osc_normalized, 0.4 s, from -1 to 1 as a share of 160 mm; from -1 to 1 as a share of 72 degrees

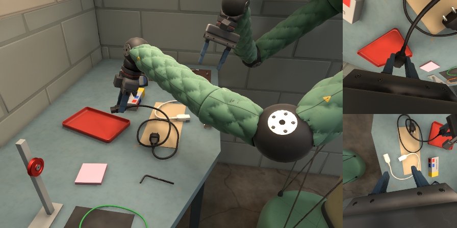R 640 -61 244, 31 19 -93, 95 -2 31, 60. L 953 41 106, 32 14 -94, -40 92 0, 27. Camera 735 751 550, 4 -84 -55, -100 -6 2

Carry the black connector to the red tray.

[0.000, -0.002, 0.000, 0.000, 0.000, 0.000, -0.10, 0.341, -0.024, -0.195, -0.001, -0.002, 0.325, 1.00]
